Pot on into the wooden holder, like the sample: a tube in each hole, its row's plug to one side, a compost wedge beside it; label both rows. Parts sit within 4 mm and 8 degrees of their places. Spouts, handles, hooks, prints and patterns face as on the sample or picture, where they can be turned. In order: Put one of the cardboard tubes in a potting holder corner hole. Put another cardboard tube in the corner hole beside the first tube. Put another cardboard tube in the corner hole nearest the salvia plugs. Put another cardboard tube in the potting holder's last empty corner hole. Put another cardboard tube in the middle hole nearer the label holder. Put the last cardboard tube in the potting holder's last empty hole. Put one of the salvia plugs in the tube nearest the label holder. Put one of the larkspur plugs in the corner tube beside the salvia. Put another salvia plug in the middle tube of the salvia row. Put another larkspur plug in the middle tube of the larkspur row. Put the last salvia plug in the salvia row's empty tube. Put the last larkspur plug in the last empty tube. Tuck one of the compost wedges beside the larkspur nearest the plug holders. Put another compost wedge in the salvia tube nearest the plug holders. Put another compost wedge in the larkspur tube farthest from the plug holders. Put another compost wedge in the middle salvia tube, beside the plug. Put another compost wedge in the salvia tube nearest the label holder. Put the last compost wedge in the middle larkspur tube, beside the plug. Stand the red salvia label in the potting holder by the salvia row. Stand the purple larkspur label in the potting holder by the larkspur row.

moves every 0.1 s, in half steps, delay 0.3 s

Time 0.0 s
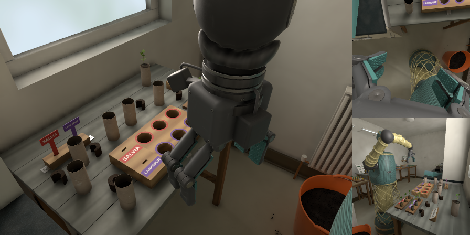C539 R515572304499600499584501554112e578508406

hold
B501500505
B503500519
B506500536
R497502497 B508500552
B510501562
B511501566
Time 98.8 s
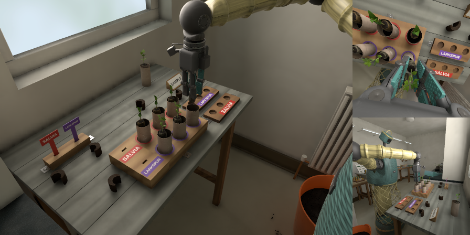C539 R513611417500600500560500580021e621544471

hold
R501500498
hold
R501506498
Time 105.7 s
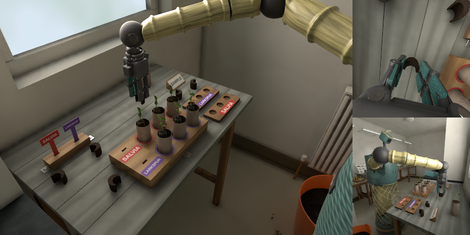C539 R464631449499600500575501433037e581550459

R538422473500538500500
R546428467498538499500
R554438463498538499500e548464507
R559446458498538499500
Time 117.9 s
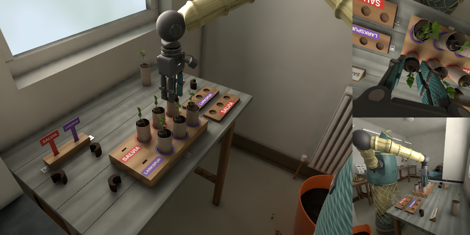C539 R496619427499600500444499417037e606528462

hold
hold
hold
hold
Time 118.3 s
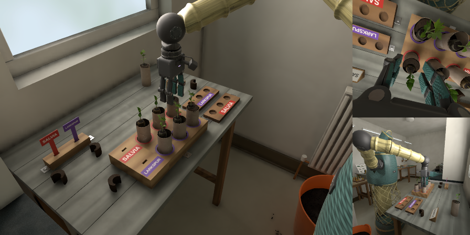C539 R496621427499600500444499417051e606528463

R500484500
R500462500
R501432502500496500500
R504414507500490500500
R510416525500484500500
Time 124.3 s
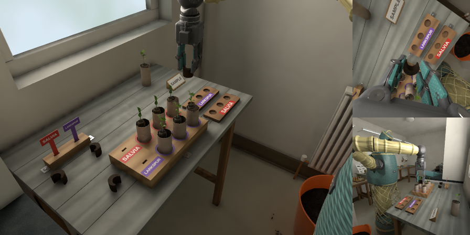C539 R510601444499600500593501463037e627533468

R483478425500462500500
R483480423500462500500e459492489
R483480425498462499500
R483480425498462499500
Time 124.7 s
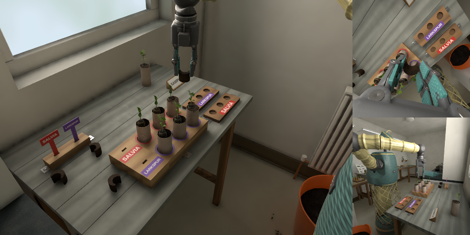C539 R507596428499600500599501490037e620529466

R483478425500462500500
R483480423500462500500
R483486423500462500500
R483492425500462500500
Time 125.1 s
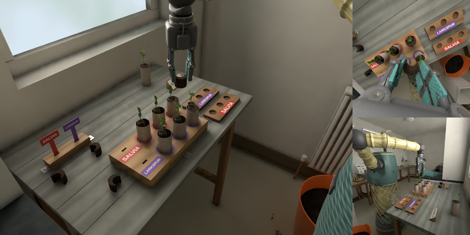C539 R503592412499600500598501518037e611527463

R483504425498462499500
R483518425498462499500
R484536436500462500500
R489552449500464500500
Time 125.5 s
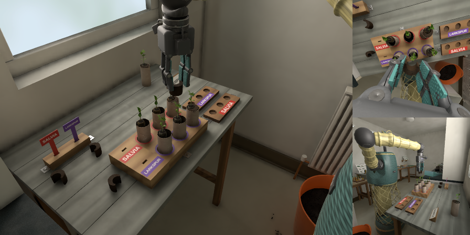C539 R500589398499600500591500542037e601524459

R493566465500462500500e462542502
R493572480499464502500
R486570496498474501500
R479558509498488499500
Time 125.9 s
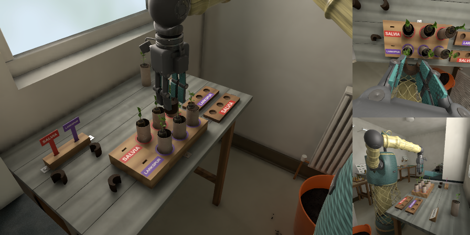C539 R496594383500600500575500566037e590526456

R478540513500496500500
R482520512
R492508508
hold
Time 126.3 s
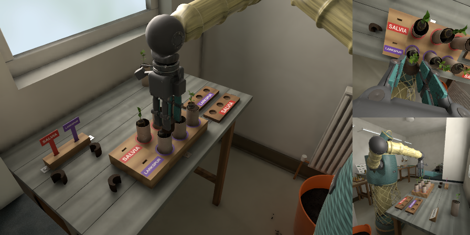C539 R493610381500600499558501581037e584535457

hold
hold
hold
R499502498
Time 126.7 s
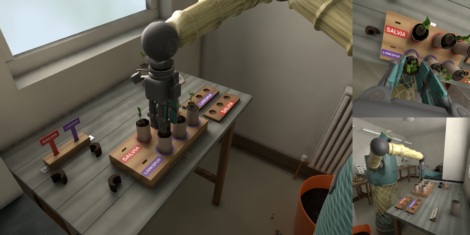C539 R491613382499600500558501581037e583537457

R499506498500498500500
R501510498
R500510500
R500510500
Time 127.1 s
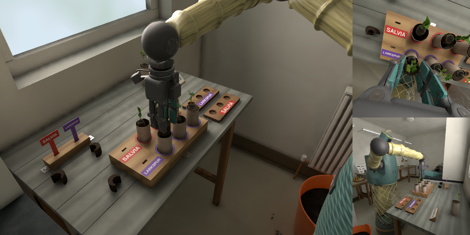C539 R491613382499600500558501581037e583537457

R500510500
R501510498
R501510498
R500510500
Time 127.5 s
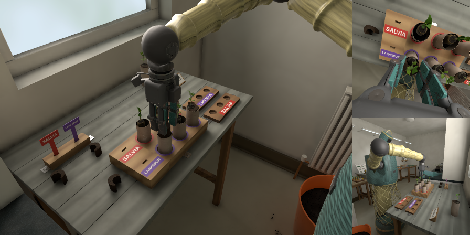C539 R491615382499600500557501582037e583538457

R500512500
R500512500
R501510498
R501510498
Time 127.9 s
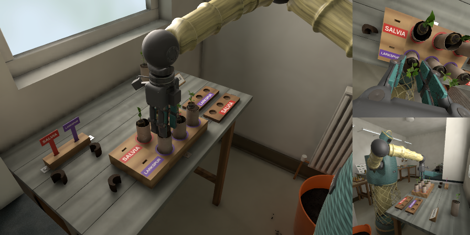C539 R491617382499600500557501582037e582539457

R501510498500500500515
R500506500
hold
hold
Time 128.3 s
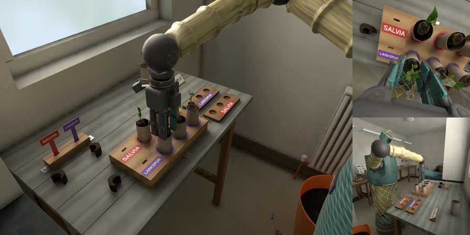C539 R491619382499600500557501582037e582540457

hold
hold
R498484499
R498464499
R497436497500506500500
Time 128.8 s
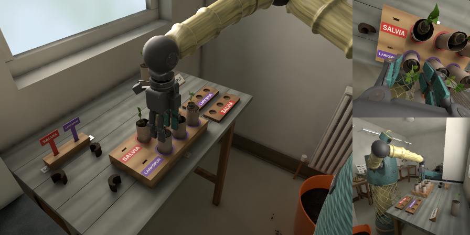C539 R491621382499600500557501582052e582541457

R493418496500512500500
R472414490500522500500e487460478
R448428484501528498500
R422462475501532498500
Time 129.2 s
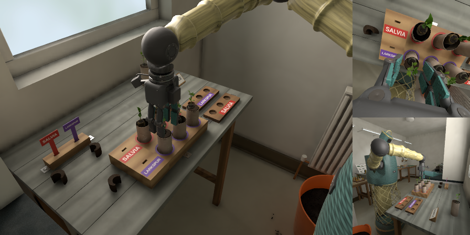C539 R491613382499600500559501581052e583537457

R404498470500536500500
R397526466500536500500
R399542469499536502500
R399550469499538502500
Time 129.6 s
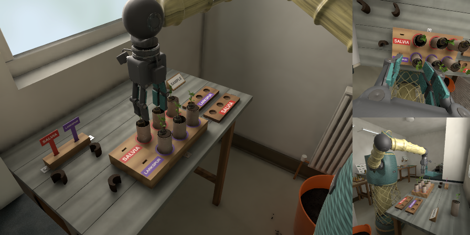C539 R480599379500600500573500568052e576529450

R401552469501538502500
R401552467501536502500
R401552467501536502500
R401552469501538502500
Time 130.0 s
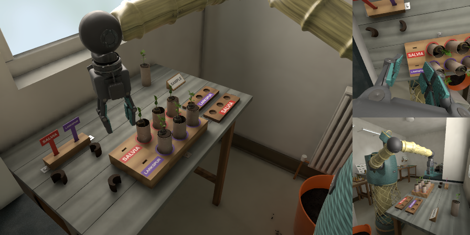C539 R459606372500600499589500546052e558532438

R401554469499538502500
R404558470499536502500
R410564472501536502500
R426564476501532502500
